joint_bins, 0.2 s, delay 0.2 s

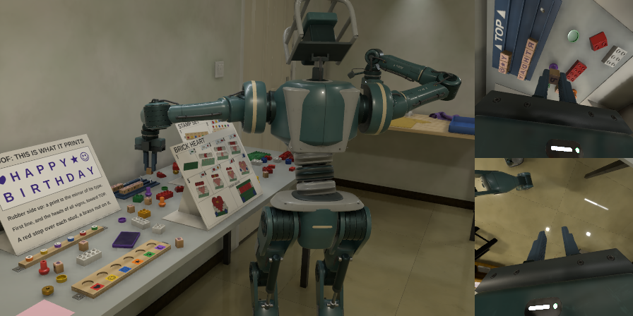R joints 127 71 -98 120 -66 106 -39, 338 -299 343, 1 1 -100, 100 2 1, 31. L joints 97 110 -107 101 -96 83 -26, 242 593 108, -6 2 -100, -32 -95 -1, 19. Torso joints 370. Base. Camera -1485 371 633, 96 -7 -27, -6 -100 2

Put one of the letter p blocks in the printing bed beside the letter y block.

128 128 128 128 128 128 128 72 124 103 115 75 153 112 80 23 128 128 128 128
